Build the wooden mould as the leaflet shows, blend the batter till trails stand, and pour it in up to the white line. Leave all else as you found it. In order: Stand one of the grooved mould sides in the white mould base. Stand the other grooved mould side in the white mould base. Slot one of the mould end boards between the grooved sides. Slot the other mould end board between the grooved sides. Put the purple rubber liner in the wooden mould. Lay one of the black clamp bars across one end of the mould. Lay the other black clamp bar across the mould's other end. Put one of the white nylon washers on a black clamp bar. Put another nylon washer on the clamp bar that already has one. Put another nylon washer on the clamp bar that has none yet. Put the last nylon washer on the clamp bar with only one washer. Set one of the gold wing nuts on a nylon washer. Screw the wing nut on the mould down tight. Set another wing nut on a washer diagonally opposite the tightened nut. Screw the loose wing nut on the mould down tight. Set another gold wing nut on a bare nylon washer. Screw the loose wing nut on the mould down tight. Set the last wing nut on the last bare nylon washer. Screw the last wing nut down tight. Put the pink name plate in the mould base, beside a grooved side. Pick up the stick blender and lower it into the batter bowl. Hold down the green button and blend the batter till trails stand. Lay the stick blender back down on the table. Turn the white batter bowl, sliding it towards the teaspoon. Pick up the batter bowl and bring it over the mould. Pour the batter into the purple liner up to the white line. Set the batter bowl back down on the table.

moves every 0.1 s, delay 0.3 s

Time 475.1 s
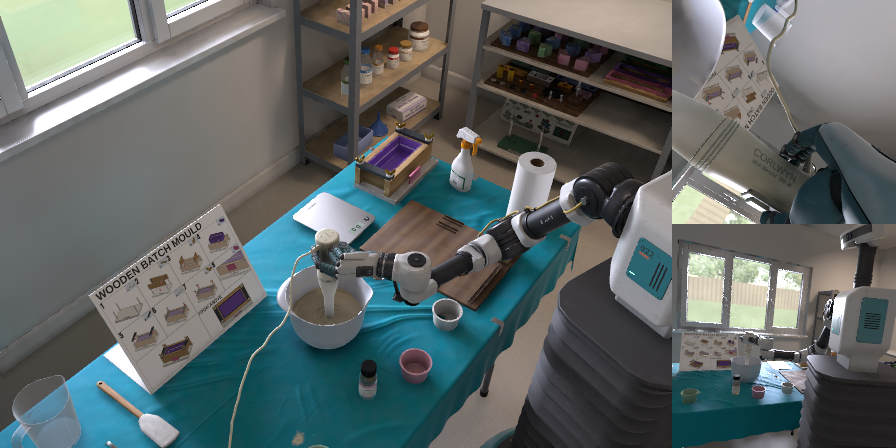C542 R494786543437500577423499437046t515515624i524576625m507577625r490542556l478542551e610793560

hold
hold
hold
hold
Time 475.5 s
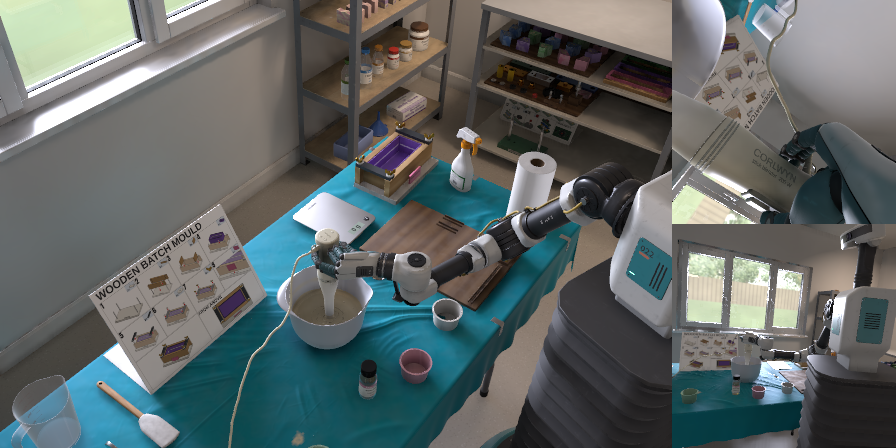C542 R494786543437500577423499437046t515515624i524576625m507577625r490542556l478542551e610793560

hold
hold
hold
hold
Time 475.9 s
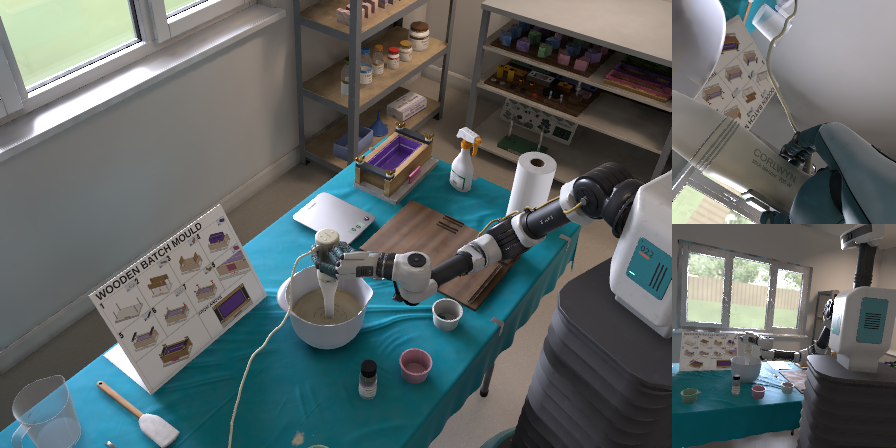C542 R494786543437500577423499437046t515515624i524576625m507577625r490542556l478542551e610793560

hold
hold
hold
hold
